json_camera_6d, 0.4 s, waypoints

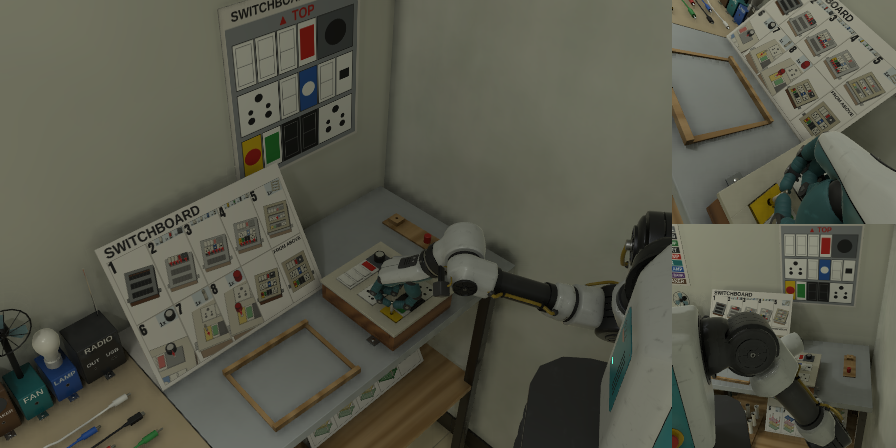R 111 168 1355, -11 75 65, -95 -27 16, 0, tips 17 36 106, 19 53 108, 7 44 66, -10 41 60, -21 40 54. Base. Camera 1051, 0 -78 -63
{"arm": {"position": [0.111, 0.168, 1.355], "rotation": [-0.298, 0.596, -0.746, -0.948, -0.274, 0.159], "gripper": 0.000, "thumb": [0.017, 0.036, 0.106], "index": [0.019, 0.053, 0.108], "middle": [0.007, 0.044, 0.066], "ring": [-0.010, 0.041, 0.060], "little": [-0.021, 0.040, 0.054]}, "base": [0.000, 0.000, 0.000]}

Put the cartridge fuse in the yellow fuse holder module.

{"arm": {"position": [0.111, 0.176, 1.362], "rotation": [-0.298, 0.598, -0.744, -0.948, -0.277, 0.157], "gripper": 0.000, "thumb": [0.018, 0.039, 0.105], "index": [0.020, 0.051, 0.107], "middle": [0.007, 0.044, 0.066], "ring": [-0.010, 0.041, 0.060], "little": [-0.021, 0.040, 0.054]}, "base": [0.000, 0.000, 0.000]}
